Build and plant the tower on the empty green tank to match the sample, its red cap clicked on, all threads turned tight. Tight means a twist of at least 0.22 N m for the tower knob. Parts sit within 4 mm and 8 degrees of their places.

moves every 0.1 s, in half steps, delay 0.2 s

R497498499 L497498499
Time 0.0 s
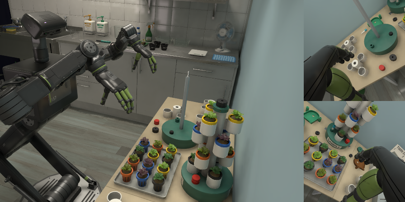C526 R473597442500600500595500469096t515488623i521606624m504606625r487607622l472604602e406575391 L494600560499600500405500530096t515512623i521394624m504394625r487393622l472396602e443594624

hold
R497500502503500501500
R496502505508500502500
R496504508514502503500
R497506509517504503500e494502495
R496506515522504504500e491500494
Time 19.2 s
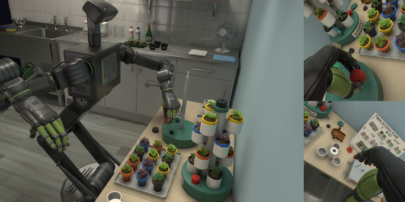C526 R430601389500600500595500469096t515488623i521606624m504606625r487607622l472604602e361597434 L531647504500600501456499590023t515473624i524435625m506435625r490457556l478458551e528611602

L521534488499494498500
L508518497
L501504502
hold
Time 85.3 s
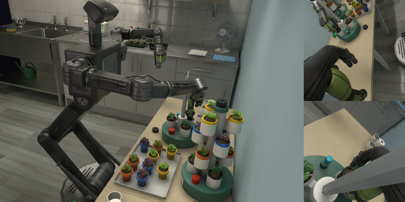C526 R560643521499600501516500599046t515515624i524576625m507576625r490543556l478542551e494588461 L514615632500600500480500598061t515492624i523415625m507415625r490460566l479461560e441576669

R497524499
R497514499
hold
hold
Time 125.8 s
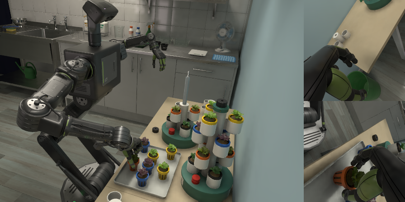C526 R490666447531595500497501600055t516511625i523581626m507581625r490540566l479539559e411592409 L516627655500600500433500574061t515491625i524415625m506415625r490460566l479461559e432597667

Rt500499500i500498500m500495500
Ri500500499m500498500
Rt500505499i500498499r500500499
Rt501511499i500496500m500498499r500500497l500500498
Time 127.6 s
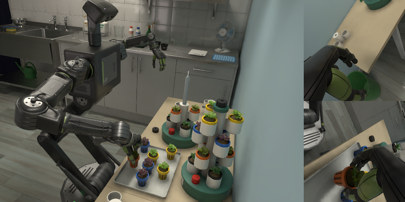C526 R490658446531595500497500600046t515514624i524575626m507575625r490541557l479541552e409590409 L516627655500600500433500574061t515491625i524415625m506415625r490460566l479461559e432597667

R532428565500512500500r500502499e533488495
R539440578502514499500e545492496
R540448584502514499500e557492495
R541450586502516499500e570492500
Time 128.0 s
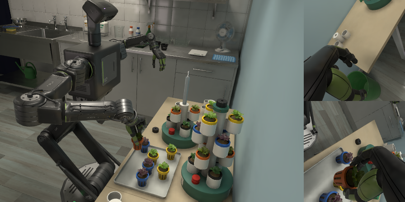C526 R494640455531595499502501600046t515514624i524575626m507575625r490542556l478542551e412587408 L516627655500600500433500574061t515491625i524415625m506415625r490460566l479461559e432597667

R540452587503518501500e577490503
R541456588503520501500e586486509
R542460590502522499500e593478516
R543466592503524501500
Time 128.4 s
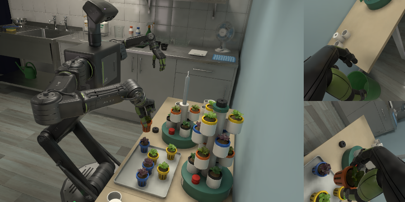C526 R503629473531595495514501599046t515514624i524575626m507575625r490543556l478542551e427585408 L516627655500600500433500574061t515491625i524415625m506415625r490460566l479461559e432598667

R545470590503528501500
R551476589503530501500
R557478584503532501500
R564478580503534501500e601470567
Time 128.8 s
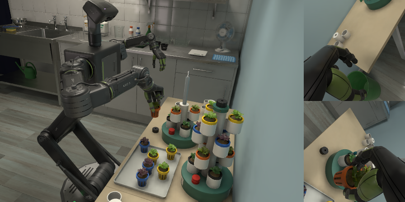C526 R512622493529595489532501595046t515514624i524575626m506575625r490543556l478542551e449580414 L516627655500600500433500574061t515491625i524415625m506415625r490460566l479461559e432598667

R571476572502534499500e592466575
R577476566502534499500e583472579
R579478562503532501500e574478583
R582480560503532501500e566476590
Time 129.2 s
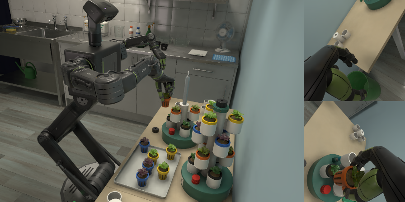C526 R527617510526595483554501584046t515514624i524575626m507575625r490543556l478542551e471573428 L516627655500600500433500574061t515491625i524415625m506415625r490460566l479461559e432597667

R570498549500528500500
R546526532500520500500
R522534514502510499500
R507518500
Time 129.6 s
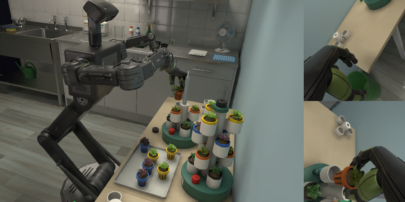C526 R543614524521595477572500569046t515514624i524575626m507575625r490543556l478542551e486569447 L517627655500600500433500574061t515491625i524415625m506415625r490460566l479461559e432597667

R499502496
hold
hold
hold
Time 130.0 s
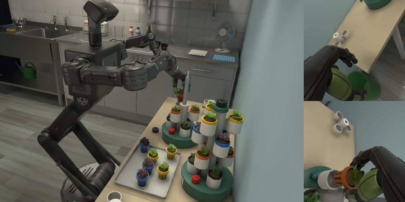C526 R547618525521595477575500566046t515514624i524575626m507575625r490543556l478542551e488572450 L516627655500600500433500574061t515491625i524415625m506415625r490460566l479461559e432597667

hold
R496498498
hold
Rt502513499m500495499
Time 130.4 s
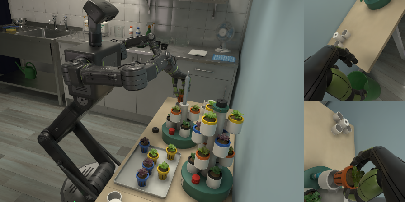C526 R546618526521595477575500566046t515514624i524575626m507575625r490543556l478542551e488572450 L516627655500600500433500574061t515491625i524415625m506415625r490460566l479461559e432597667

hold
hold
R501514497501500504500
R501528494502500506500
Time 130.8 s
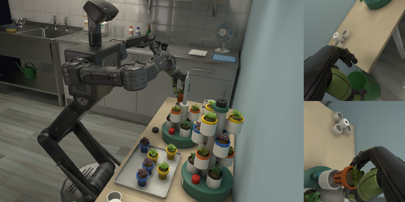C526 R546618526521595477575500566046t515514625i524575626m507575625r490543556l478542551e488572449 L516627655500600500433500574061t515491625i524415625m506415625r490460566l479461559e432597667

R499532496
R499530498501500502500
R499528498
R499528498
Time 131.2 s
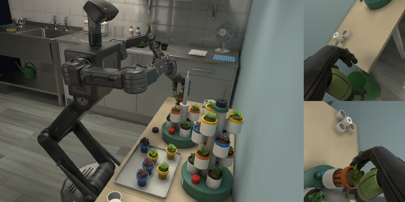C526 R546624525518596478575501566046t515514625i524575626m507575625r490543556l478542551e488574449 L517627655500600500433500574061t515491625i524415625m506415625r490460566l479461559e432597667

R499528498
R497528499
R497516499
hold
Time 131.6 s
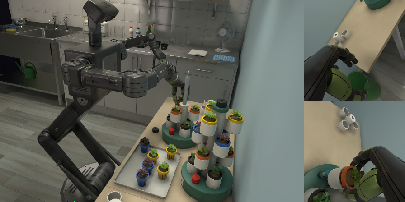C526 R547631525517596478575502566046t515514625i524575626m507575625r490543556l478542551e489578449 L516627655500600500433500574061t515491625i524415625m506415625r490460566l479461559e432597667

R499500498
Rt500512499
Rt500509499i499494499m500496499
Rt500503500i500498500m500499500
Rt501499500i500501500m500501500
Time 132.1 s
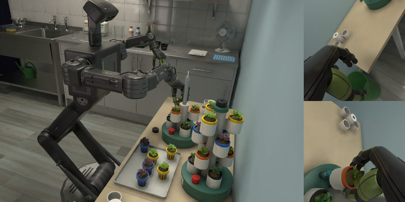C526 R546632525518596478575502566046t515514625i524575626m507575625r490543556l478542551e489580449 L516627655500600500433500574061t515491625i524415625m506415625r490460566l479461559e432597667

Rt501497500i500504500m500503500
Rt501495500i500505500m500505500
Rt500493500i500509500m500510500r500498503l500498504
Rt500497500i500507500m500508500r500499503l500499503
Ri500504500r500498506l501498506
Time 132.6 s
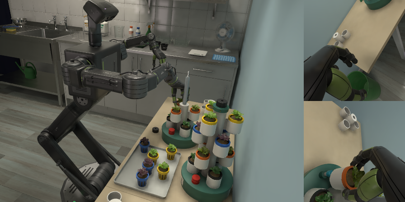C526 R546632525517596478575502566053t515510625i524579626m507578625r490543556l478542551e489580449 L516627655500600500433500574061t515491625i524415625m506415625r490460566l479461559e432597667

Rt500502500m500501500r500499503l501499504
Rl500500503
R499494498r500500502l500500502
R499470498r500500503
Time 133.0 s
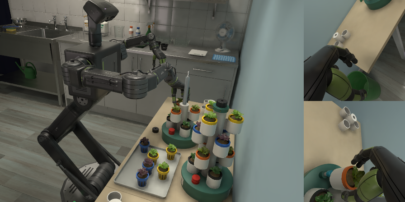C526 R546632525517596478575502566063t515507625i524585626m507585625r490541561l479539557e489580449 L516627655500600500433500574061t515491625i524415625m506415625r490460566l479461559e432597667

R498442497r500500502e498462504
R483420492502502503500r500500502l501500501e490452492
R464416486506504508500r500500502e482456481
R436446474510504518500e474474465
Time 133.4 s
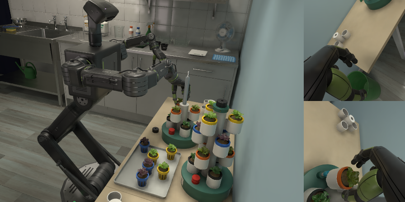C526 R546626525517596478575502566062t515508625i524585626m507585625r490541564l478539559e488576449 L517627655500600500433500574061t515491625i524415625m506415625r490460566l479461559e432598667

R414484462514508524500r500499501e464496447
R416504441516516523500e451510432
R427510421516522520500e438516424
R441510407514526517500e426518420
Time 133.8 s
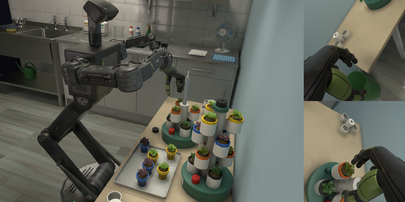C526 R533615521506599484577506563062t515508625i524585626m507585625r490541566l479539559e482570441 L516627655500600500433500574061t515491625i524415625m506415625r490460566l479461559e432597667

R453506399515530514500e417520424
R461506393515534511500e405518429
R466504390514534510500
R469504390513534508500
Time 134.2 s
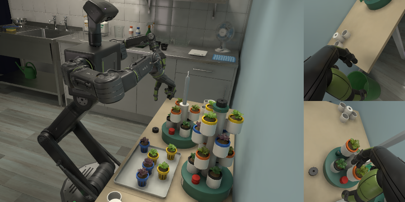C526 R519617503492600497587509548062t515508625i524585626m507585625r490540566l479539559e466574424 L516627655500600500433500574061t515491625i524415625m506415625r490460566l479461559e432597667

R472502391513534505500
R473502390512534504500
R475502389512534504500
R473502390514534503500
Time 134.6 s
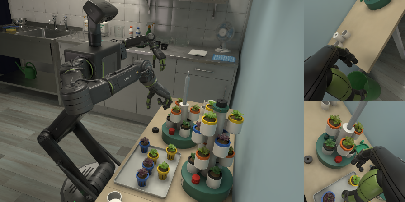C526 R512618480488599511596509525062t515508625i524585626m507585625r490540566l479539559e443579412 L516627655500600500433500574061t515491625i524415625m506415625r490460566l479461559e432598667

R473502390514536503500
R473504390513534501500
R472506391512534499500
R470510392512534497500
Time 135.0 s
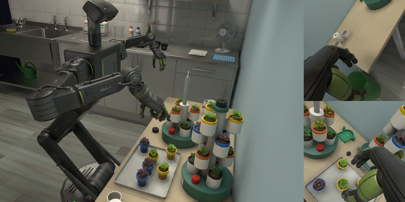C526 R506618457491596525600509500062t515508625i524585626m507585625r490540566l479539559e420583408 L516627655500600500433500574061t515491625i524415625m506415625r490460566l479461559e432598667

R468514393512534497500
R467518394511534495500
R465520396510534493500
R465526398510532493500e440504519
